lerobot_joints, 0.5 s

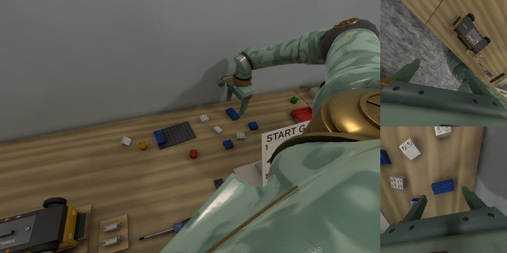R joints 92 79 -121 75 -99 66 -95, 374 -598 63, 0 0 -100, 94 -34 0, 86. L joints 3 139 6 110 164 -91 45, 371 374 427, 0 0 -100, 0 -100 0, 110. Torso joints 368. Base. Head -45 50. Camera 110 -54 601, 45 -45 -77, -71 -71 0
{"right_j1.pos": 91.7, "right_j2.pos": 79.1, "right_j3.pos": -121.0, "right_j4.pos": 75.4, "right_j5.pos": -98.9, "right_j6.pos": 66.3, "right_j7.pos": -94.7, "right_grip.pos": 78, "left_j1.pos": 3.1, "left_j2.pos": 138.9, "left_j3.pos": 5.9, "left_j4.pos": 110.4, "left_j5.pos": 164.2, "left_j6.pos": -90.7, "left_j7.pos": 45.0, "left_grip.pos": 100, "t1.pos": 368.4, "forward.pos": 0.0, "left.pos": 0.0, "turn_left.pos": 0.0, "pan.pos": -45.0, "tilt.pos": 50.0}

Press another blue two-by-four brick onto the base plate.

{"right_j1.pos": 84.5, "right_j2.pos": 75.0, "right_j3.pos": -120.7, "right_j4.pos": 70.8, "right_j5.pos": -92.9, "right_j6.pos": 59.0, "right_j7.pos": -94.3, "right_grip.pos": 78, "left_j1.pos": 3.1, "left_j2.pos": 138.9, "left_j3.pos": 5.9, "left_j4.pos": 110.4, "left_j5.pos": 164.2, "left_j6.pos": -90.7, "left_j7.pos": 45.0, "left_grip.pos": 100, "t1.pos": 368.3, "forward.pos": 0.1, "left.pos": 0.1, "turn_left.pos": 0.0, "pan.pos": -45.0, "tilt.pos": 50.0}
